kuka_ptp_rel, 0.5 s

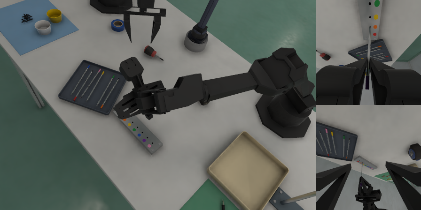R joints 63 2 106 -17 40 28, 307 -72 170, 41 40 -82, -70 71 -1, 66. L joints 33 44 50 38 75 -76, 492 44 126, -14 -62 -77, 98 -21 -1, 4. Camera 785 295 713, -48 -25 -84, -63 77 14

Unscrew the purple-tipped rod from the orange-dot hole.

L: PTP_REL {A1 8.51, A2 -15.96, A3 27.80, A4 -24.00, A5 -37.10, A6 54.72}
L: GRIP(0.0)
